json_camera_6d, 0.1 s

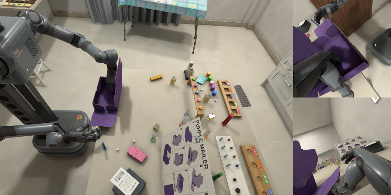R -298 172 959, 70 -36 62, 71 24 -66, 81, tips 16 -3 123, 28 95 124, 6 95 125, -17 96 121. L -246 -101 1191, -3 30 95, 3 -95 31, 94, tips 17 9 123, 29 -102 125, 6 -103 124, -18 -102 121. Base. Camera 941, 6 -60 -80
{"right": {"position": [-0.298, 0.172, 0.959], "rotation": [-0.089, -0.903, -0.421, 0.708, 0.240, -0.664], "gripper": 0.081, "thumb": [0.016, -0.003, 0.123], "index": [0.028, 0.095, 0.124], "middle": [0.006, 0.095, 0.125], "ring": [-0.017, 0.096, 0.121]}, "left": {"position": [-0.246, -0.101, 1.191], "rotation": [-0.999, -0.035, -0.024, 0.026, -0.952, 0.305], "gripper": 0.094, "thumb": [0.017, 0.009, 0.123], "index": [0.029, -0.102, 0.125], "middle": [0.006, -0.103, 0.124], "ring": [-0.018, -0.102, 0.121]}, "base": [0.000, 0.000, 0.000]}

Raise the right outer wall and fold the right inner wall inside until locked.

{"right": {"position": [-0.289, 0.159, 0.952], "rotation": [0.017, -0.859, -0.512, 0.772, 0.337, -0.539], "gripper": 0.080, "thumb": [0.017, -0.002, 0.124], "index": [0.028, 0.096, 0.124], "middle": [0.006, 0.095, 0.125], "ring": [-0.017, 0.095, 0.121]}, "left": {"position": [-0.246, -0.095, 1.197], "rotation": [-0.999, -0.041, -0.032, 0.031, -0.958, 0.285], "gripper": 0.096, "thumb": [0.016, 0.008, 0.124], "index": [0.029, -0.102, 0.125], "middle": [0.006, -0.117, 0.122], "ring": [-0.018, -0.102, 0.121]}, "base": [0.000, 0.000, 0.000]}
